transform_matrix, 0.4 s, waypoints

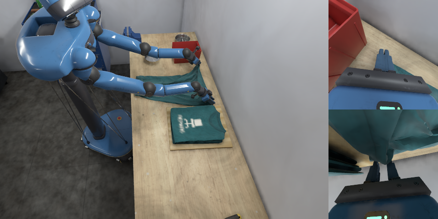R 878 -226 913, 70 -9 -71, 13 99 1, 24. L 875 176 943, 66 28 -70, 38 -92 -1, 2. Base. Camera 359 -1017 1991, 11 57 -81, 99 -15 3
right matrix: -0.703 0.130 0.699 0.878 0.096 0.991 -0.088 -0.226 -0.705 0.006 -0.709 0.913; gripper: 0.024
left matrix: 0.650 0.383 0.656 0.875 0.261 -0.923 0.281 0.176 0.713 -0.011 -0.701 0.943; gripper: 0.002
base: 0.000 0.000 0.000

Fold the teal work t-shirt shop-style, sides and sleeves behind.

right matrix: -0.703 0.130 0.699 0.878 0.096 0.992 -0.088 -0.226 -0.704 0.006 -0.710 0.912; gripper: 0.017
left matrix: 0.650 0.385 0.656 0.875 0.262 -0.923 0.282 0.176 0.714 -0.012 -0.701 0.943; gripper: 0.000
